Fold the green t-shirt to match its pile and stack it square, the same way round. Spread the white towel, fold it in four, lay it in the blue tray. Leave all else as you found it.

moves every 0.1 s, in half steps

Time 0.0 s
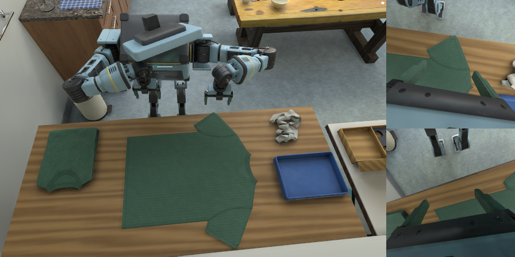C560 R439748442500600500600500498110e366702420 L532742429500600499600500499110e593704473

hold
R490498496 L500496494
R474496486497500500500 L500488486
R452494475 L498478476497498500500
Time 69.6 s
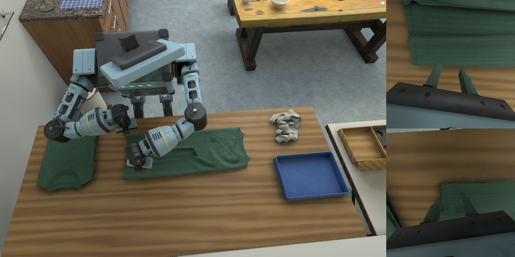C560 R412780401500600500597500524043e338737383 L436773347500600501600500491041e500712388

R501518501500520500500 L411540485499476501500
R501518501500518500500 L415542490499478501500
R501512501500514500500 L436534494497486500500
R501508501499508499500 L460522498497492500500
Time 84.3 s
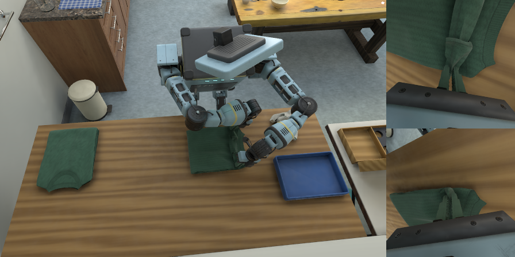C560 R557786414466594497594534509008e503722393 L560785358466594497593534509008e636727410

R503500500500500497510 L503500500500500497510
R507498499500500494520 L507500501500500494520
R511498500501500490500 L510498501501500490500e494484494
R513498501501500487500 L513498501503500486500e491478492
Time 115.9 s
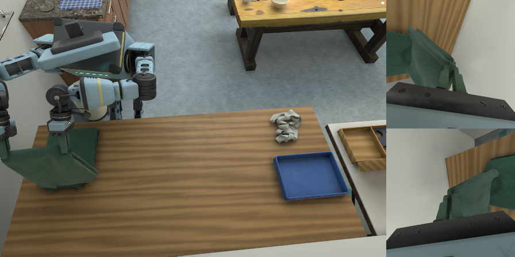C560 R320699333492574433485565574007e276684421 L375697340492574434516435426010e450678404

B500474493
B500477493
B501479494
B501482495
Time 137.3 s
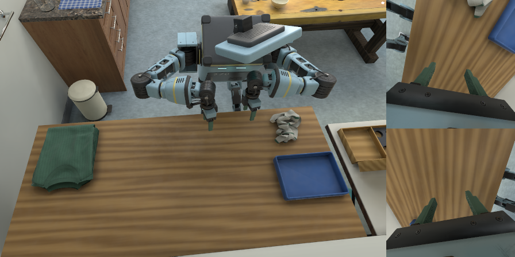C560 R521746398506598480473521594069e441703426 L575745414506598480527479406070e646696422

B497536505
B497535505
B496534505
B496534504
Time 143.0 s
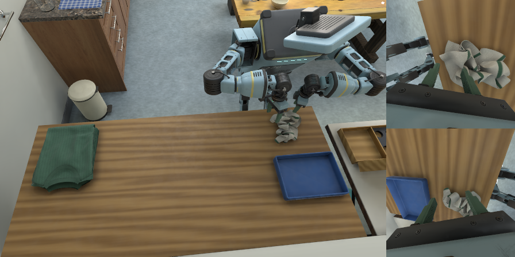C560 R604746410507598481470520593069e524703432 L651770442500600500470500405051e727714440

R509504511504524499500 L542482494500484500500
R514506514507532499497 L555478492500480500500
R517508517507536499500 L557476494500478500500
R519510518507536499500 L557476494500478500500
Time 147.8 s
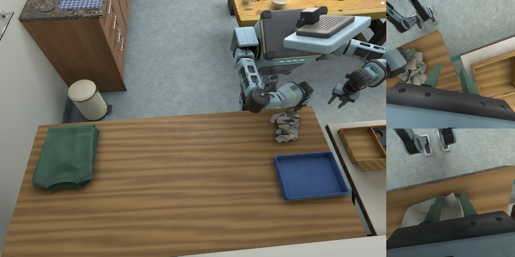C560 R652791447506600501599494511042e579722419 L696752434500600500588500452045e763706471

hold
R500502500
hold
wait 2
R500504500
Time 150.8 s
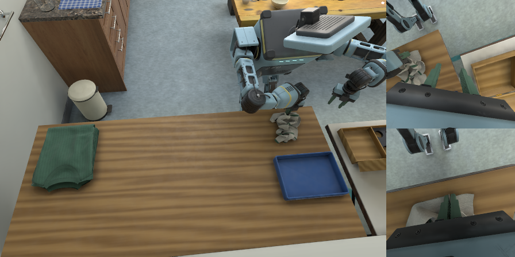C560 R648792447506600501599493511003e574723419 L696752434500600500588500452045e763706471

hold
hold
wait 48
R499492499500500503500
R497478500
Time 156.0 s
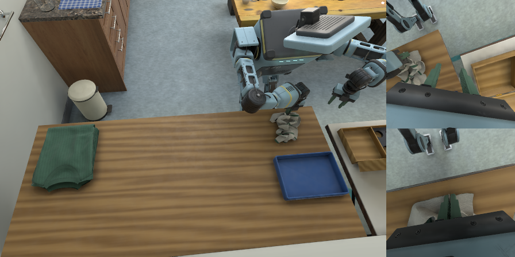C560 R648791447505600501599495511003e574722419 L696752434500600500588500452045e763706471

R493460499 L497502500
R484446496500500503500e487462499 L494504500
R477442495e479456499 L492508503
R472446495499500504500 L487512504500498500500
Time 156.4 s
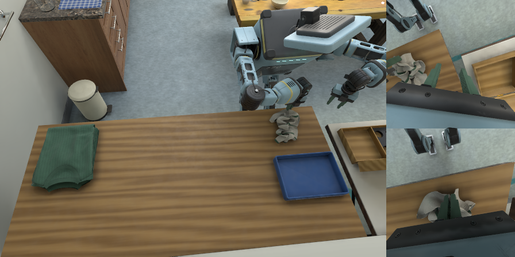C560 R645781446504600501599496511003e571715418 L695753434500600500588500452045e763706471

R463454492 L479516507
R456460491500500503500 L472516509500498500500
R449466489500500503500 L466518509500496500500
R446472489500500503500 L462522508
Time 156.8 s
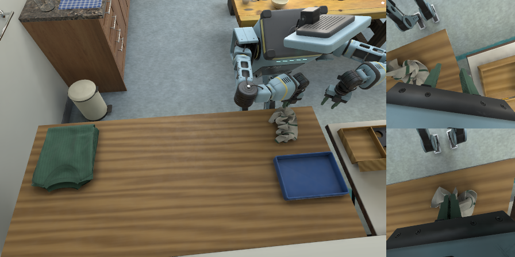C560 R634771444502600500599498511003e562709419 L688757436500600500589500454045e760707466

R445478488500500503500 L458524509500498500500
R442484488500500503500 L453526510500496500500
R445490488 L451528510
R448494488e445490516 L448532510500496500500e463506461
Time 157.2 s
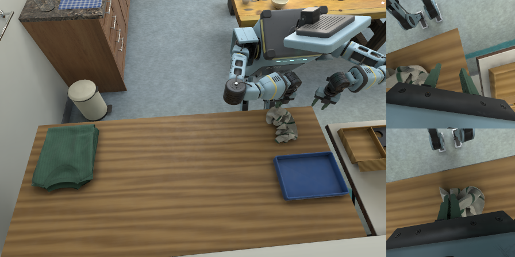C560 R621767441500600500599499511003e548707421 L677763438500600500590500456045e753709458

R453496491 L448532508500496500500
R456496491 L448530508500496500500
R459498491 L449532509
R463498492 L451530508500496500500
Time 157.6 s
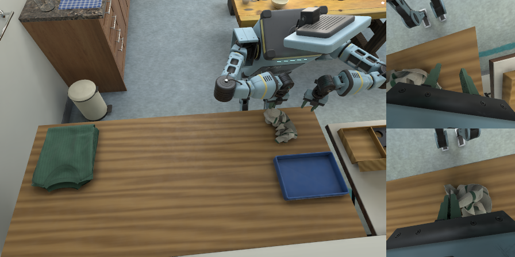C560 R612767439500600500599500511003e537706425 L666770440501600500591500459045e744711450

R473500493 L463522506
R484500496 L477514503
R493500499 L490508502
hold
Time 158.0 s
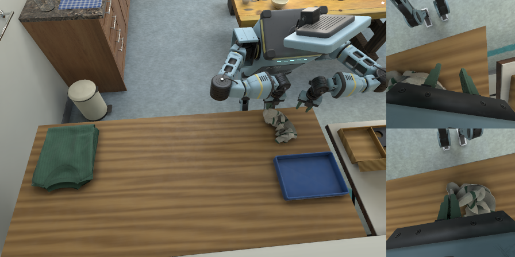C560 R609767438500600500599500511003e532707427 L661773441501600500591499460045e738714446

hold
hold
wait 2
R503484494496500501500 L506490497499504504500
R506464489492500500500 L511480494499512507500
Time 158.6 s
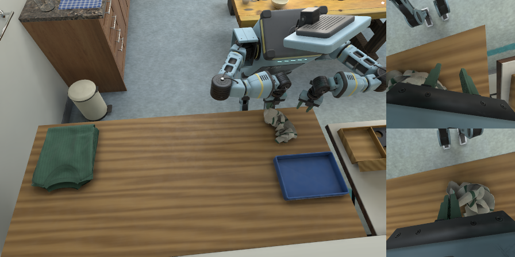C560 R609764437500600498599500511003e533706427 L662772440498600499590501457045e739714447

R510440482487500499500 L520468491497520509500
R508424474484500499500 L525460488496526513500
R508414472484500499500e504446510 L527456484495528514500
R510414470484500499500e504442513 L527456484496528513500
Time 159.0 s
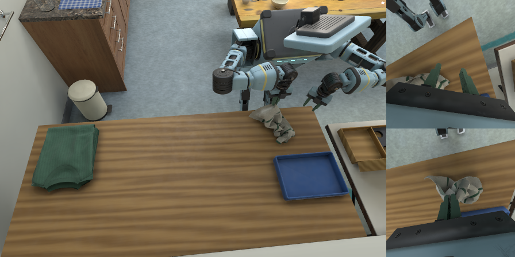C560 R611747432501599487599500511003e534696428 L668763438489599497580507440045e748711453

R510414470483500497500 L525458483496528513500
R508416469483500497500 L521460481496528513500
R507414467482500499500 L518462481495528514500
R507414467479500499500 L518464481492526514500
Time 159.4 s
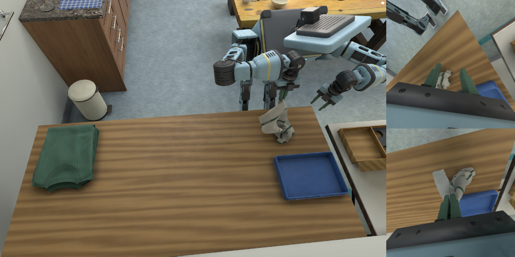C560 R612730425503597475599500511003e535686431 L672755434479598497566512426045e756710461

R507414465477500497500 L520466480492524514500e524496529
R507416462476500496500 L518466479490524516500e526498531
R504416462475500497500e503460520 L515466476489522517500e523502528
R504414462475500497500e506458520 L515468476489522517500
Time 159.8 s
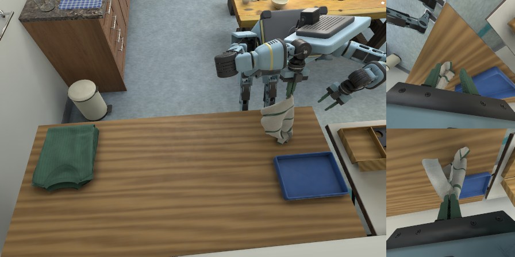C560 R614709416505590456599500511003e536678435 L676746429466594494548512413045e761710467

R505412460475500497500e506464517 L514468477490522516500
R505416460477500497500e507470515 L511470477490522516500
R504416462477500497500 L507468476489522514500
R504414465475500497500 L504466476487522516500
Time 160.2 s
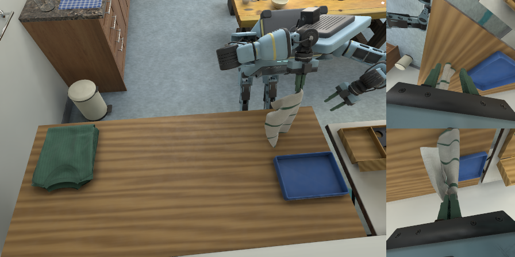C560 R615690407506580441599500511003e538670438 L678739424454589494531510405045e764711471

R504412465475500497500 L501464476490518516500
R504410465473500496500 L500462475493512516500
R505410466472500497500e509472520 L497462472492510517500
R504412467472500497500e510472521 L495460473490508516500
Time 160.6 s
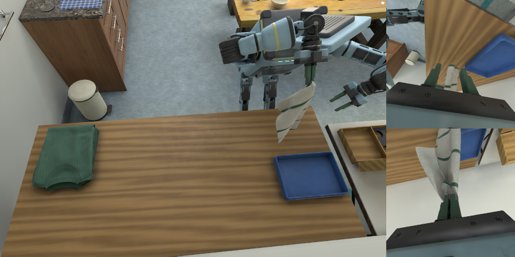C560 R616672400508568427599500511003e541664442 L678731418444582494521507403045e763712471

R505410469473500496500e510478515 L497458475492508514500
R504408470473500496500e516486504 L497456472492508514500
R504410470472500497500e520492497 L497458472492508514500
R504416470475500497500 L498458473493508516500
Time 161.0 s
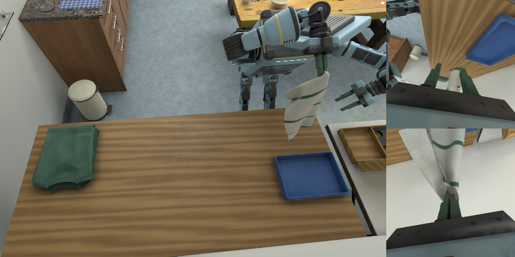C560 R616650392509550414599500511003e544661443 L678721412433574492513502401045e762712469

R503434477480500497500e516496498 L498468479493506513500
R501458487486500497500e511506491 L498480487496504507500
R500482494e507506493
R500496497
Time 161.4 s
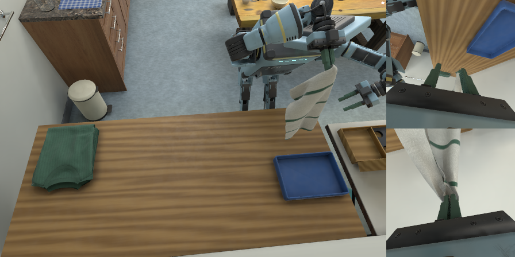C560 R617642390510543410599500511003e547661443 L677717409430571493511500401045e761712467

R500500500 L500500500
hold
hold
hold
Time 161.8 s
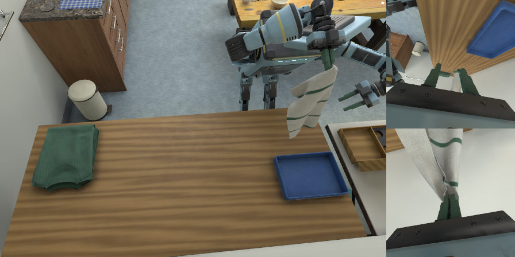C560 R617642390510543410599500511003e547661443 L677717409430571492511500401045e761712467

hold
hold
hold
hold
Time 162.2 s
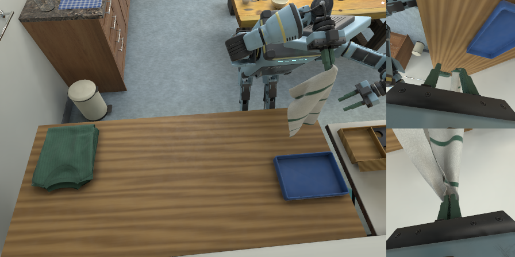C560 R617642390510543410599500511003e547661443 L677717409430571492511500401045e761712467

hold
hold
hold
hold
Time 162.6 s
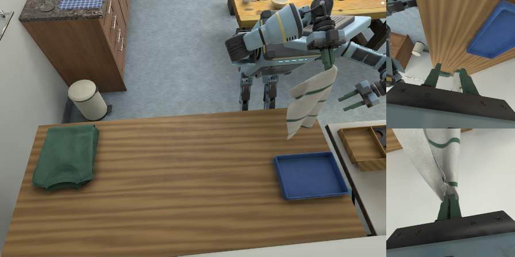C560 R617642390510543410599500511003e547661443 L677717409430571492511500401045e761712467

hold
hold
hold
hold
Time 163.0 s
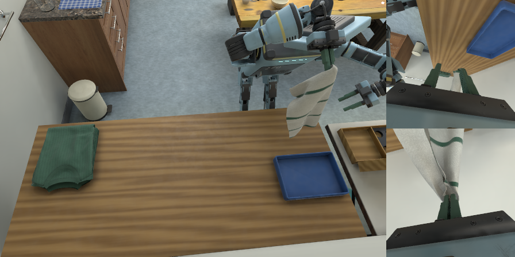C560 R617642390510543410599500511003e547661443 L677717409430571492511500401045e761712467

hold
hold
hold
hold
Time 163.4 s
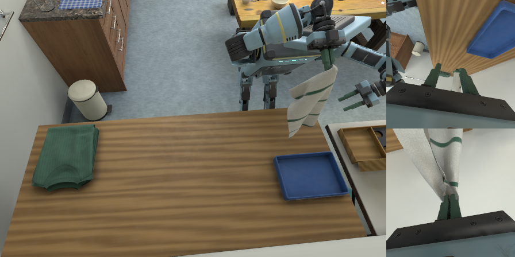C560 R617642390510543410599500511003e547661443 L677717409430571492511500401045e761712467

hold
hold
hold
hold
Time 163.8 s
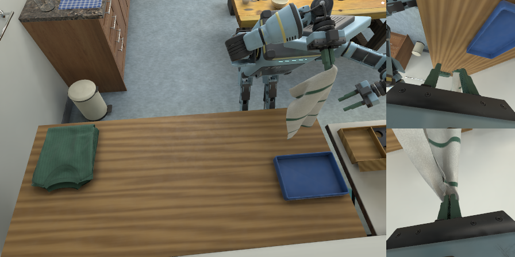C560 R617642390510543410599500511003e547661443 L677717409430571492511500401045e761712467

hold
hold
hold
hold
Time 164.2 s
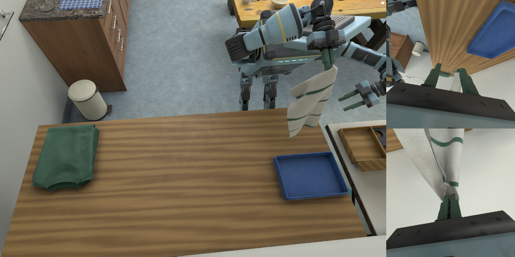C560 R617642390510543410599500511003e547661443 L677717409430571492511500401045e761712467

hold
hold
hold
hold
